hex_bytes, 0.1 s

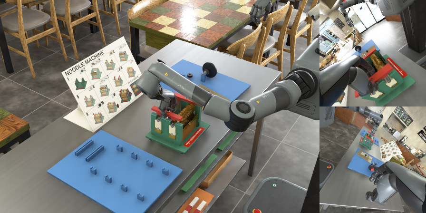R 534 894 2004, 1 100 1, -82 1 -57, 31, tips 17 23 123, 26 70 125, 6 70 125, -15 70 121. L 29 1007 1337, 1 100 1, -58 1 -81, 17, tips 16 -31 123, 25 -65 124, 6 -65 124, -14 -64 121. Base. Camera 1172, 0 59 81, 100 0 0

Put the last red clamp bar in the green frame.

800800800800800800AE38008008008008008008008008008008008007FF80282A800800800F96800800800800800800800800800800800800800800800
